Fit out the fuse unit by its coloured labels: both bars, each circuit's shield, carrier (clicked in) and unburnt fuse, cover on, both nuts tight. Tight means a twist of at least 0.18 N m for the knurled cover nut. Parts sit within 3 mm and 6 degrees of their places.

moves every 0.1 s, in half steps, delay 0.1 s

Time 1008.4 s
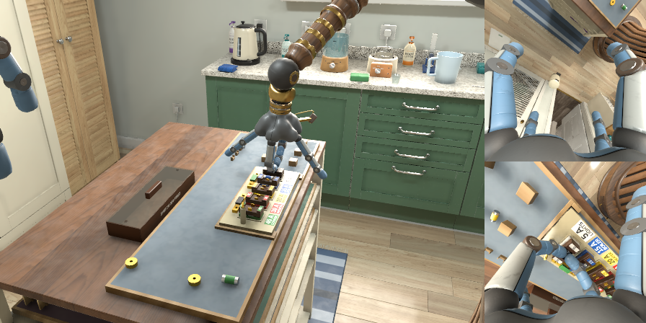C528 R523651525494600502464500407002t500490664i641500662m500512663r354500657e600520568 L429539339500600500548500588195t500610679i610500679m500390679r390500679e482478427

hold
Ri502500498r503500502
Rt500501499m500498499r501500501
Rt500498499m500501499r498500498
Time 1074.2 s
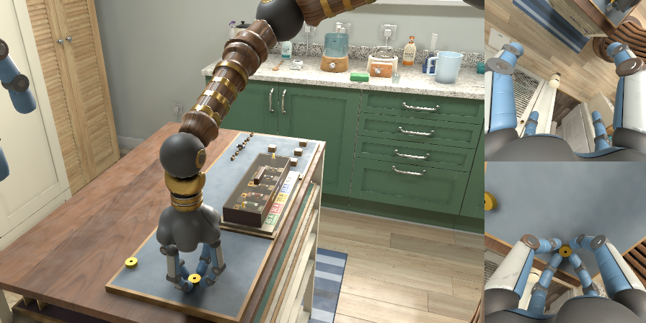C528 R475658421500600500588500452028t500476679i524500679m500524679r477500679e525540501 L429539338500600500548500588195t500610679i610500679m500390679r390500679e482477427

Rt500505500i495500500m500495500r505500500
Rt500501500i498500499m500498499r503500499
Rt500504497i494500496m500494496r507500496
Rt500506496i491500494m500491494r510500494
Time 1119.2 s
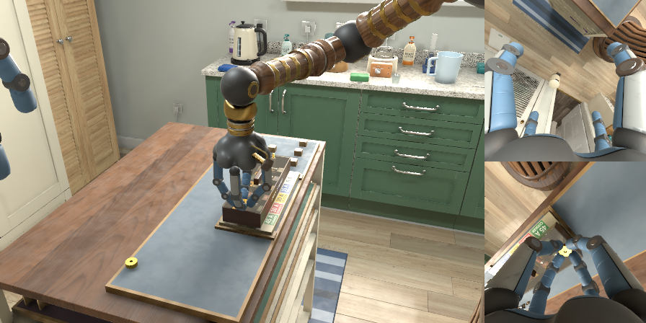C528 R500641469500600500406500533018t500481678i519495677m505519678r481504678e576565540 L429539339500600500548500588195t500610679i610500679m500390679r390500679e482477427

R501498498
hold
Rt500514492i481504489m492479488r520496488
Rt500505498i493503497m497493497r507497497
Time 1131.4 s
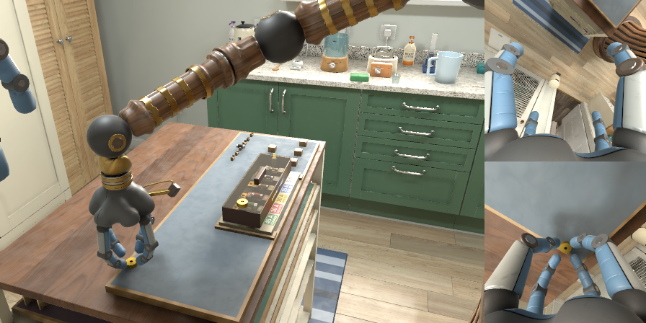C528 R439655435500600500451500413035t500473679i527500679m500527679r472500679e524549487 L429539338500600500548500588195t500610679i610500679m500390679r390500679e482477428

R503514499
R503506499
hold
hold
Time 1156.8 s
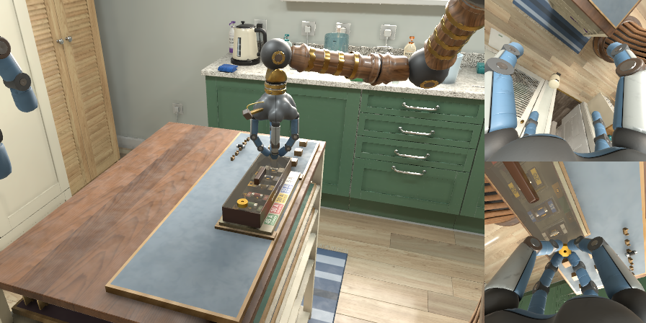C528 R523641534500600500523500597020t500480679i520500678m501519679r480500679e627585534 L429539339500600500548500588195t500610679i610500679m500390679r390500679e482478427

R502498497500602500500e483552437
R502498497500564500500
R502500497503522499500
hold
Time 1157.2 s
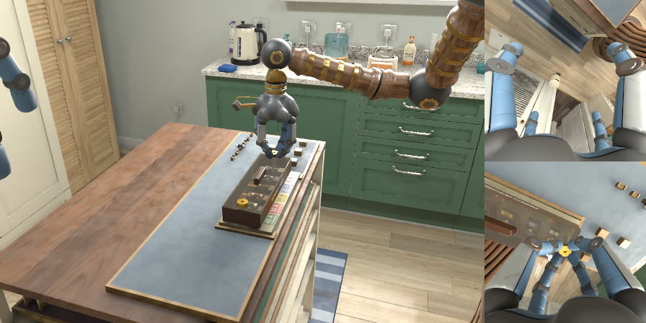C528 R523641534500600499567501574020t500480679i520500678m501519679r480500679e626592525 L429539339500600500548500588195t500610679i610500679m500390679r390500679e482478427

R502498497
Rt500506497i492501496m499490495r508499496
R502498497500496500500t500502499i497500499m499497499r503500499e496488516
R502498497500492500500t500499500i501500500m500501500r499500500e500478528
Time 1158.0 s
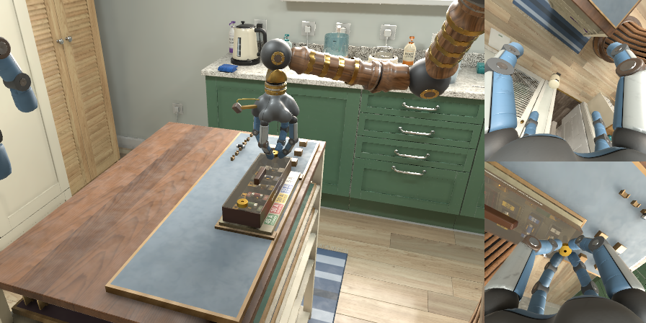C528 R524641534500600500551500586025t500477679i523500679m501521680r478500679e627587531 L429539339500600500548500588195t500610679i610500679m500390679r390500679e482477427

R501496498499404502500t500496500i505500500m500506499e498442561
R501498498497402501500i504500500
R501498498498400499500i501500500m499501500e491436557
R501496498500400500500r499500500
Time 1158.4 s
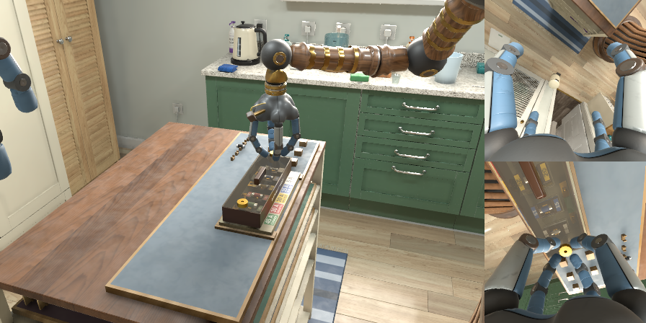C528 R523641534500600500481500598035t500473679i527500679m501527679r474500679e628575543 L429539339500600500548500588195t500610679i610500679m500390679r390500679e482478427

R501496498499408502500
R501498498497416501500
R501498498498414499500e485462526
R501498498500406500500
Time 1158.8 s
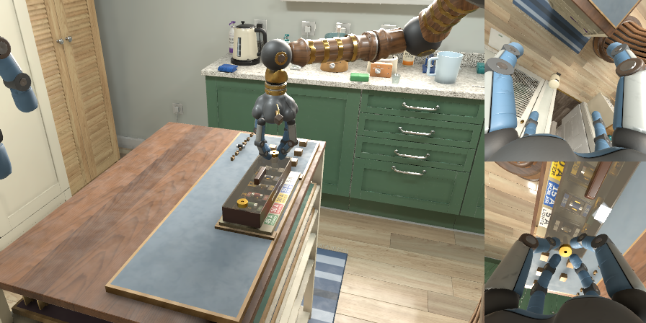C528 R523641534500600500423500564034t500473679i527500679m500527679r473500679e626563553 L429539339500600500548500588195t500610679i610500679m500390679r390500679e482478427

R501498498500402500500
R501496498500400500500e477442533
R502498497500400500500
R502498497500398500500
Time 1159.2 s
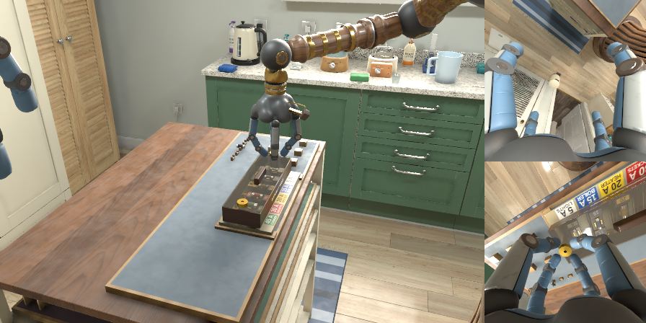C528 R523641534500600501400500494034t500473679i527500679m500527679r473500679e623553559 L429539339500600500548500588195t500610679i610500679m500390679r390500679e482478427

R501496498498398499500e472442525
R501496498498400499500
R501498498500400500500
R501498498500400500500e471450515
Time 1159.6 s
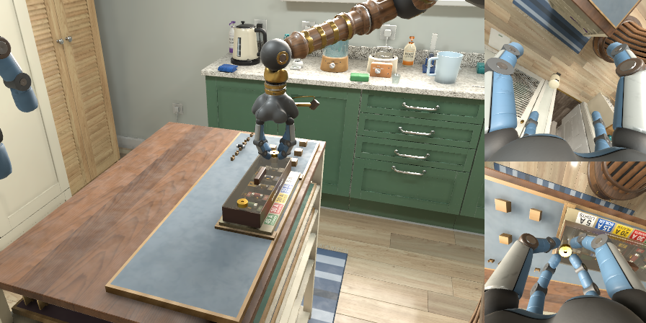C528 R523641534500600500432500427034t500473679i527500679m500527679r473500679e619540565 L429539339500600500548500588195t500610679i610500679m500390679r390500679e482478427

R502498497500400500500
R502498497500398500500
R502498497500398500500e469454510
R501496498500400500500
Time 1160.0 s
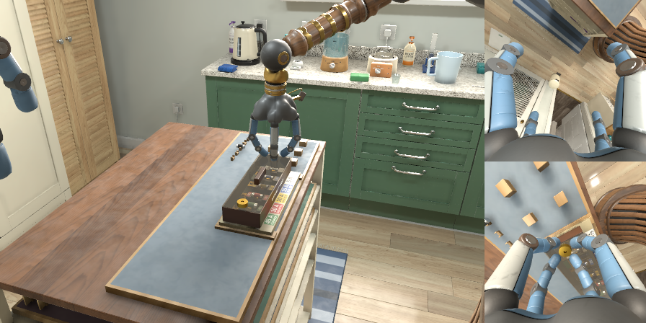C528 R524641534500600500502500400034t500473679i527500679m500527679r473500679e613530568 L429539339500600500548500588195t500610679i610500679m500390679r390500679e482478427

R501496498500400500500
R501496498500400500500
R501498498500398500500e467460502
R501498498500398500500
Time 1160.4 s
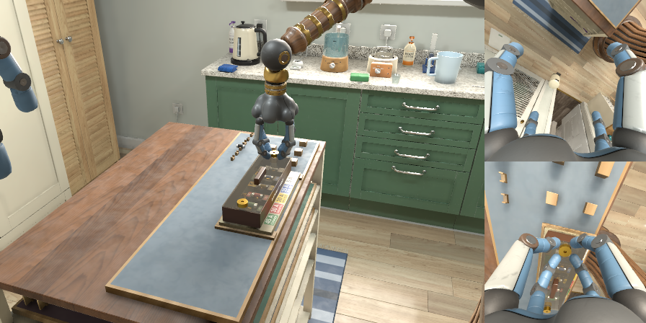C528 R523641534500600500577500437034t500473679i527500679m500527679r473500679e606518569 L429539339500600500548500588195t500610679i610500679m500390679r390500679e482478427

R501498498500422500500
R502498497500464500500
hold
R502498497500500500500
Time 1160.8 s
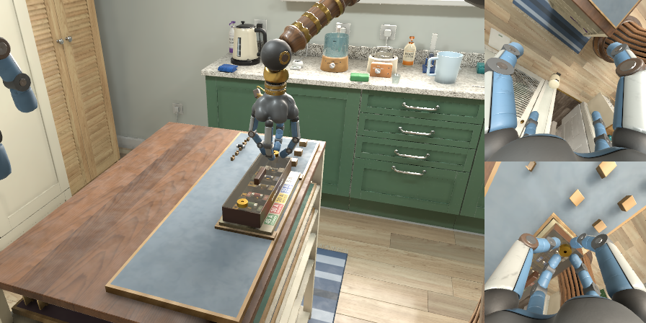C528 R523641534500600500595500468034t500473679i527500679m500527679r473500679e604514570 L429539339500600500548500588195t500610679i610500679m500390679r390500679e482478427

R501498498
hold
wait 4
R502498497500502500500t500506500i495500500m500495500r505500500
R502498497500506500500
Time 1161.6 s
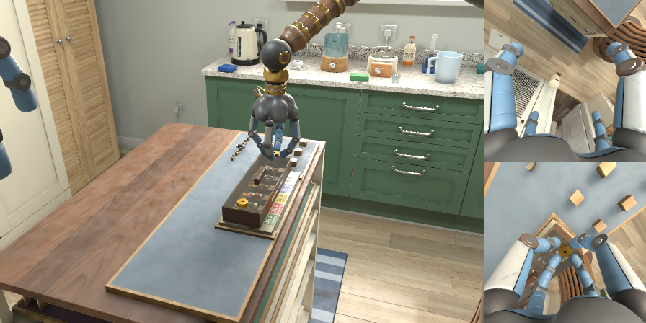C528 R523641534500600500594500467034t500473679i527500679m500526679r473500679e604514570 L429539339500600500548500588195t500610679i610500679m500390679r390500679e482478427

R500498496500518500500t500506500i495500500m500494500r505500500
R500498496500534500500t500506500i495500500m500494500r506500500e503512499
R502498497500560500500t500501500i498500500m500494500r505500500
R502498497500582500500t500500499i500500499m500499499r506500500
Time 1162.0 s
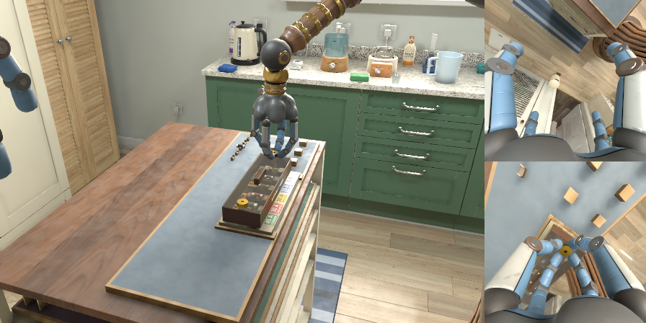C528 R523641534500600500586500449022t500479680i522500680m500521680r479500679e605515570 L429539339500600500548500588195t500610679i610500679m500390679r390500679e482477427

R501500498500594500500t500505497i496501498m499495497r503500498e518538496
R503500499500598500500t500509496i491501496m499492495r507500496
R503500499500600500500t500512495i487501494m499487494r511499493
R502498497501600498500i487500494m500487493r512498493
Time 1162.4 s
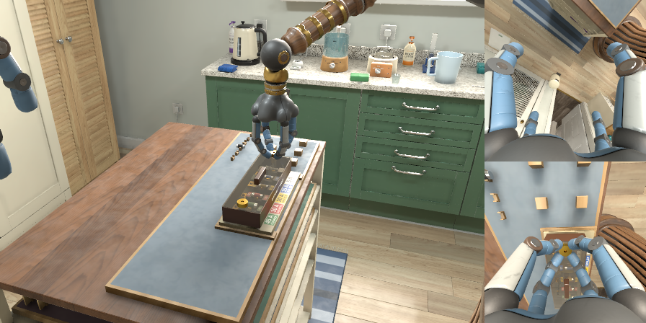C528 R523641534500600499532499405021t500480679i521500679m500520679r480501679e610523569 L429539339500600500548500588195t500610679i610500679m500390679r390500679e482477427

R502498497501600498500e517544491
R502498497502598501500m501487493r512498493
R502498497502598501500
R502498497500600500500e513548485
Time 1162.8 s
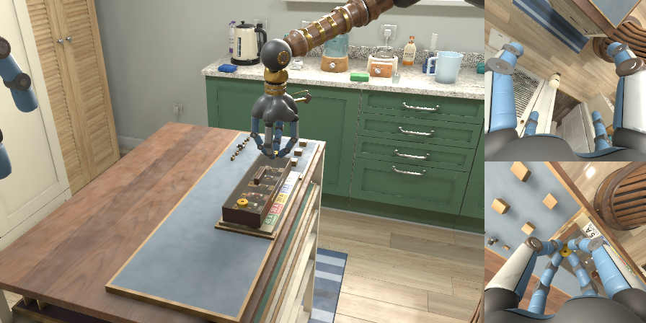C528 R523641534500600500459500409020t500480679i520500679m500520679r481500679e615533567 L429539339500600500548500588195t500610679i610500679m500390679r390500679e482478427

R502498497500602500500
R502498497500602500500
R502498497500604500500
R502498497500604500500e512556475
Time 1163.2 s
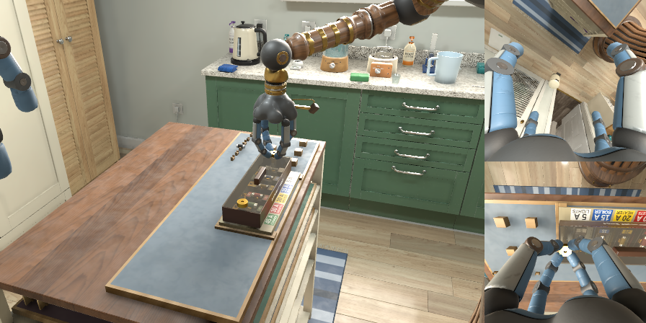C528 R523641534500600500407500463020t500480679i520500679m500520679r481501679e621544563 L429539339500600500548500588195t500610679i610500679m500390679r390500679e482477427

R501498494500604500500
R500498496501604498500
R500498496501606498500
R500498496502608501500e507562460
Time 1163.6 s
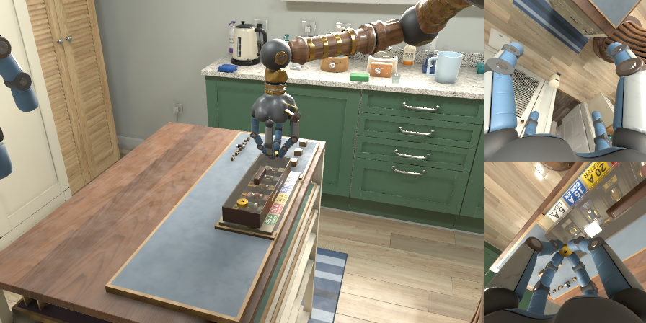C528 R523641534501600499413501550020t500480679i520500679m500520679r481501679e625561554 L429539339500600500548500588195t500610679i610500679m500390679r390500679e482478427

R500498496502608501500
R500498496502608501500
R500498496502610501500e500564447
R500498496500610500500
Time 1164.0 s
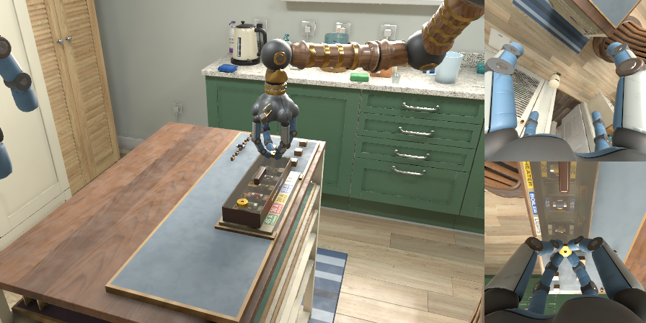C528 R524641534500600500467500595020t500480679i520500679m500520679r481501679e627572546 L429539339500600500548500588195t500610679i610500679m500390679r390500679e482478427

R500498496500610500500e491562440
R500498496503610499500
R500498496503604499500i489498494r512497494e483556437
R500498496502568501500
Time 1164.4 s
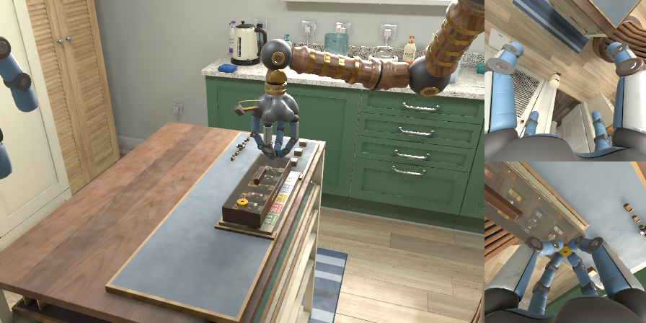C528 R524641534500600500548500588020t500481679i520500679m500520679r481501679e627586533 L429539339500600500548500588195t500610679i610500679m500390679r390500679e482478427

R500498496502526501500
hold
R499498497501498498500
hold
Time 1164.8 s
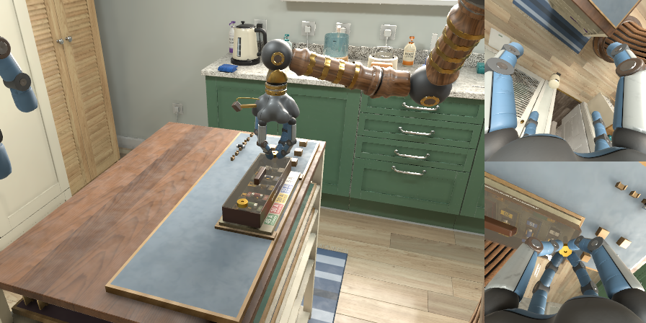C528 R524641534500600500565500576020t500480679i521500679m500520679r481501679e626591527 L429539339500600500548500588195t500610679i610500679m500390679r390500679e482478427

hold
R501498498500498500500t500508496i491499495m500490495r510497495
R501498498500494500500t500503498i496500498m500496498r504499498
R501498498500480500500t500499500i501500500m500501500r499500500
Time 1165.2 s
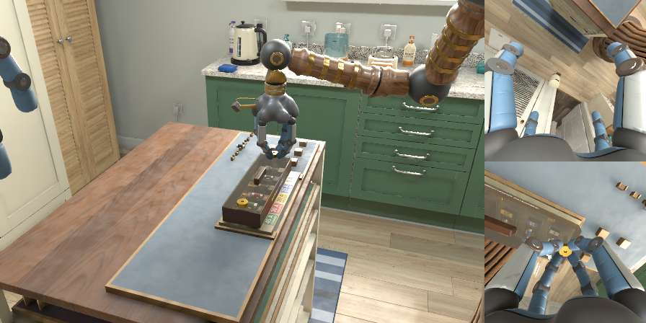C528 R524641534501600500564500577020t500480679i521500679m500520679r481500679e626590527 L429539339500600500548500588195t500610679i610500679m500390679r390500679e482478427

R502498497500464500500t500499500i501500500m500501500r499500500e500478528
R502498497500440500500t500498500i502499500m501502500r498500500
R501498498499418502500t500498500i502499500m501502500r498500500e502452554
R501498498499406502500t500494500i505499500m501505500r495500500
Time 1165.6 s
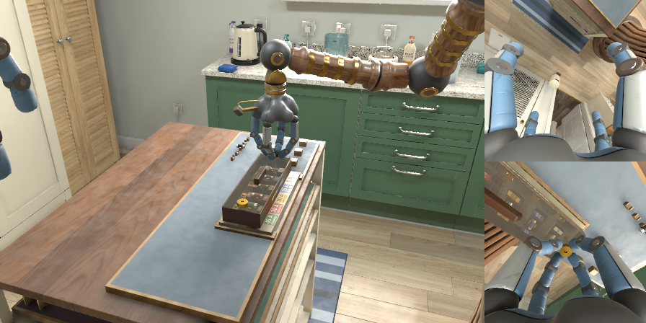C528 R523641534501600500534500594025t500478680i523501679m499523680r479500679e627586533 L429539339500600500548500588195t500610679i610500679m500390679r390500679e482478427

R501498498500402500500i506500500m501505499r494500500e496438560
R501498498500400500500t500496499i503500500m500504499r496500500
R501498498498400499500t500498499m500501499r498500500
R501498498498398499500i499500500e486438549
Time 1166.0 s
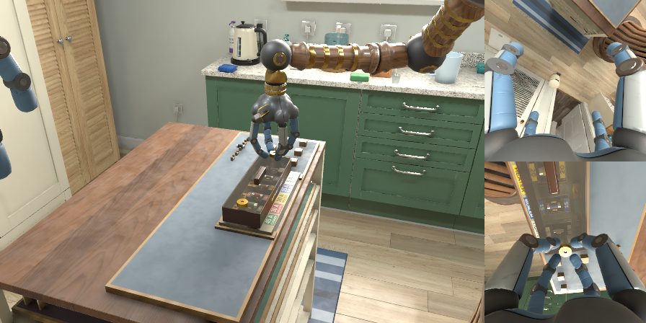C528 R523641534500600501461499592035t500473679i528500679m500527679r473500679e627573545 L429539339500600500548500588195t500610679i610500679m500390679r390500679e482477427

R501498498497398501500
R501498498497400501500t500501500e483438543
R501496498500400500500
R501496498500400500500
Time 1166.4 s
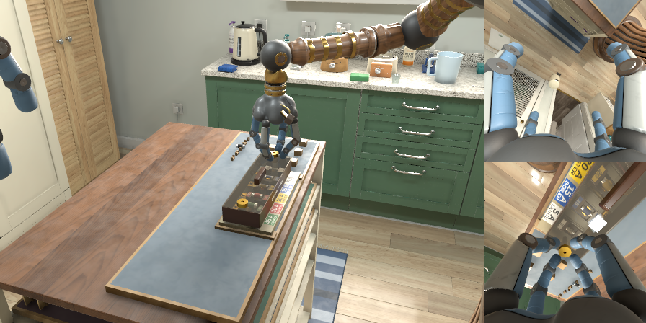C528 R523641534500600500408500539034t500473678i527500679m500527679r473500679e625560555 L429539339500600500548500588195t500610679i610500679m500390679r390500679e482478427

R502498497498398499500e476442530
R502498497500398500500
R501496498500400500500
R501498498498400499500e469444522
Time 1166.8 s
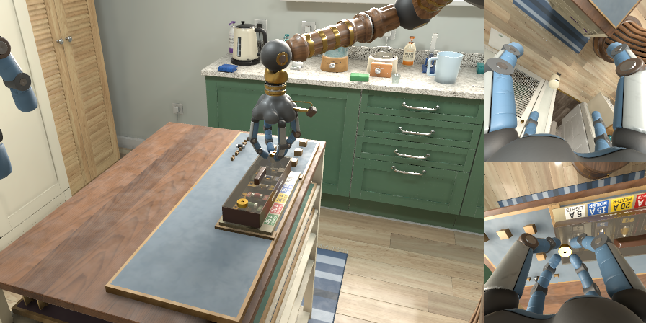C528 R523641534500600501407500464034t500474678i527500679m500527679r473500679e621547562 L429539339500600500548500588195t500610679i610500679m500390679r390500679e482478427

R503498499498398499500
R502498497500398500500
R502498497500400500500
R502498497500400500500e468450512
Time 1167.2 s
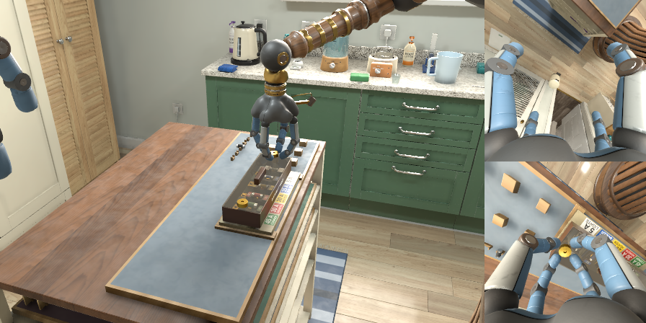C528 R524642534500600500458500409034t500474678i527500679m500527679r474500679e616535566 L429539339500600500548500588195t500610679i610500679m500390679r390500679e482478427

R501496498499398502500
R501496498500398500500
R501498498500400500500
R501498498500400500500
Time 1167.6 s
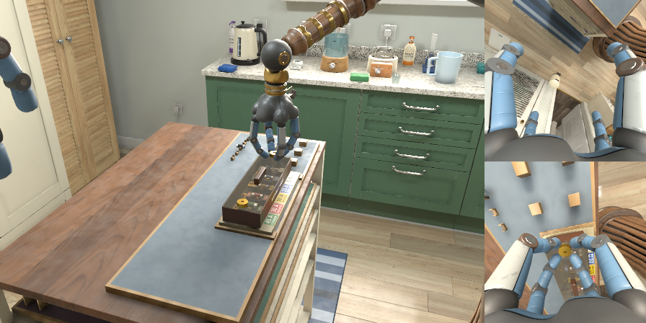C528 R523641534500600500541500409034t500474678i527500679m500527679r474500679e609523569 L429539339500600500548500588195t500610679i610500679m500390679r390500679e482477427

R502498497500398500500e464458503
R499496497500398500500
R501496498500406500500
R501498498500442500500
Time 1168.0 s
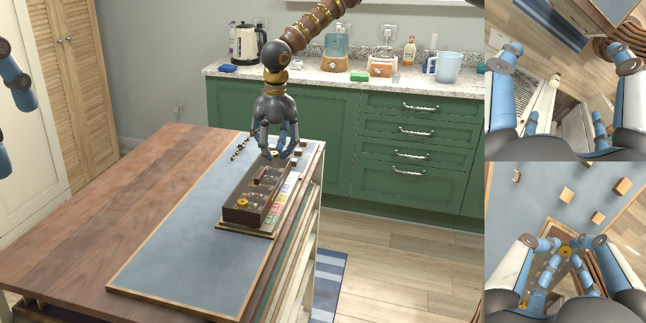C528 R523641534500600500589500454034t500474678i527500679m500527679r474500679e605515569 L429539339500600500548500588195t500610679i610500679m500390679r390500679e482478427

hold
R502498497500498500500
hold
hold
hold
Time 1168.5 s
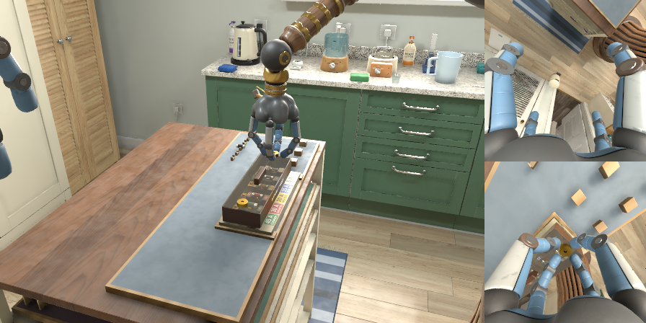C528 R523641534500600500595500470034t500474678i527500679m500527679r474500679e603513570 L429539339500600500548500588195t500610679i610500679m500390679r390500679e482478427

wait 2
R501498498500502500500t500504500i495500500m500496500r505500500
R501498498500506500500
R501498498500518500500t500504500i495500500m500496500r505500500
R501498498500534500500t500504500i494500500m500495500r506500500
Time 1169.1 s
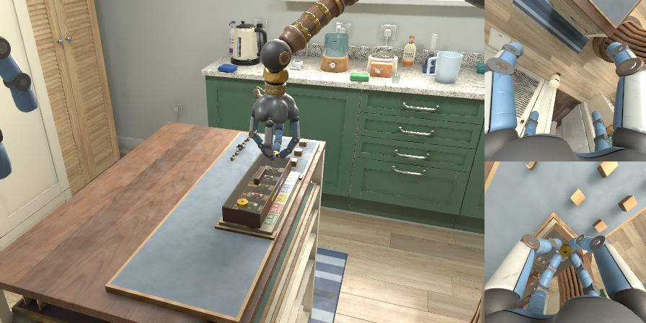C528 R523641534500600500594500466027t500477678i523500679m500524679r477500679e603513570 L429539339500600500548500588195t500610679i610500679m500390679r390500679e482478427

R501498498500560500500t500504500i494500500r505500500e505520498
R501498498500582500500t500504500i499500499m500495500r503500499
R502500497500594500500t500501499i496501497m499497498r504499497
R502500497500600500500t500504497i491501495m499493496r509499495
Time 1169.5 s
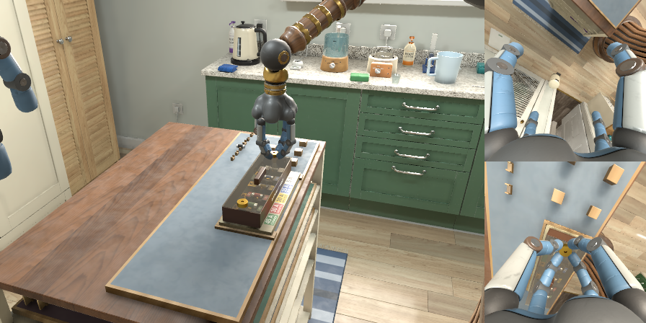C528 R523641534500600500567500426022t500480679i521499680m501521680r479501680e606517569 L429539339500600500548500588195t500610679i610500679m500390679r390500679e482478427

R501498498502600501500t500507495i486501493m499489493r513499493
R501498498503600499500e516542493
R502498497500602500500
R502498497500602500500
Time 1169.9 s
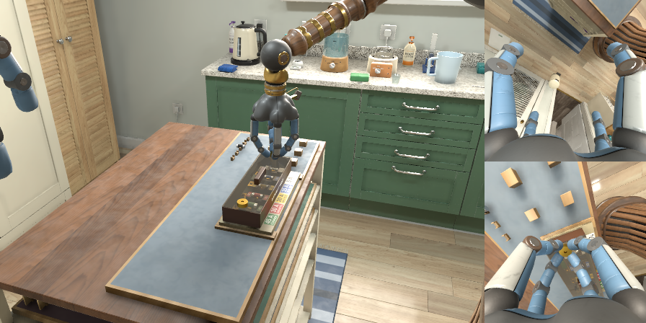C528 R523642534500600500487500401020t500480678i520499679m500520678r480501679e614530568 L429539339500600500548500588195t500610679i610500679m500390679r390500679e482478427

R501496498500602500500e512546486
R501496498500602500500
R500498496500600500500
R500496496500600500500
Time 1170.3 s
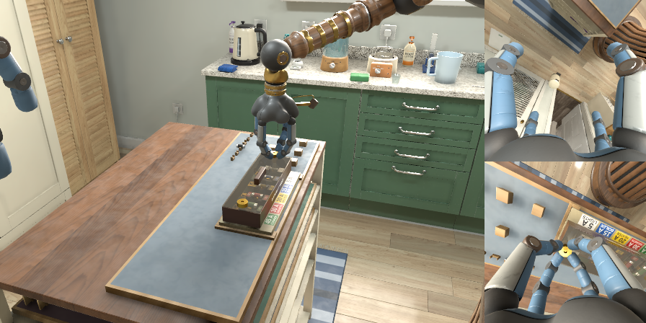C528 R523641534500600499428500430020t500480678i520499679m501520678r481501679e618537566 L429539339500600500548500588195t500610679i610500679m500390679r390500679e482477427

R502496497501600498500e512552479
R502498497501602498500
R500496496502602501500
R500496496502602501500e510554471
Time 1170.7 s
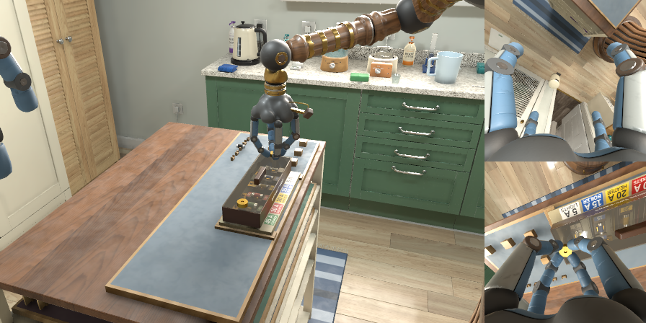C528 R523642534500600499400500500020t500480678i520499679m501520678r481501679e622550561 L429539339500600500548500588195t500610679i610500679m500390679r390500679e482478427

R499496497500600500500
R499496497500600500500i488502494m499490495r512498494
R502496497502602501500e506558462
R500496496503602499500
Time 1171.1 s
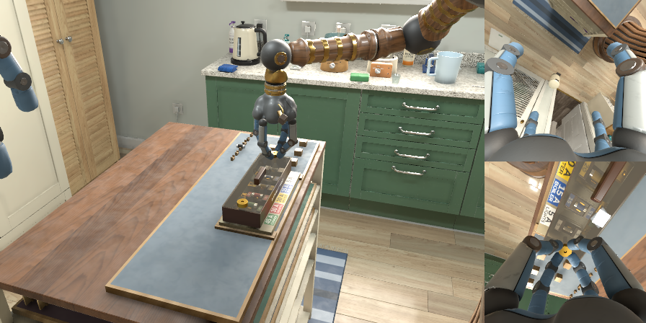C528 R523642534500600499428500569020t500480678i520499679m500520678r481500679e626562553 L429539339500600500548500588195t500610679i610500679m500390679r390500679e482477427

R499496497500600500500
R501496498500600500500e498560451
R502496497502602501500
R502496497503602499500e491556447
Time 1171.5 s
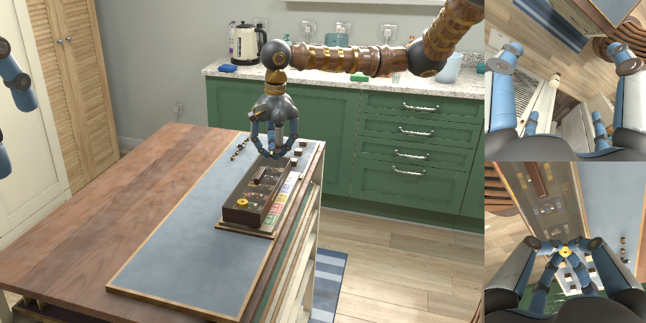C528 R523641534500600499496501600020t500480678i520500679m500520678r480500679e628576543 L429539339500600500548500588195t500610679i610500679m500390679r390500679e482478427

R502496497500602500500
R501496498500594500500e486548444
R501496498503558499500
R502496497503520499500
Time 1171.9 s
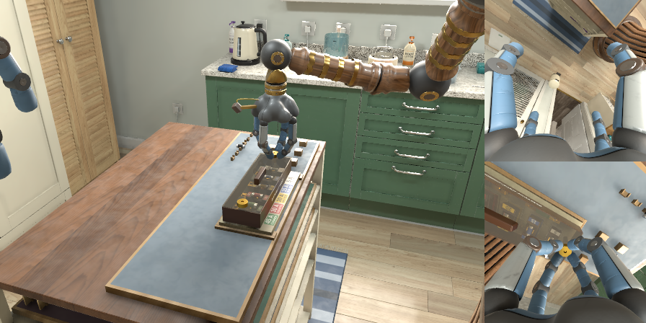C528 R523641534500600499564500577020t500480678i520500679m500520678r480500679e626589529 L429539339500600500548500588195t500610679i610500679m500390679r390500679e482477427

hold
hold
R501496498
hold
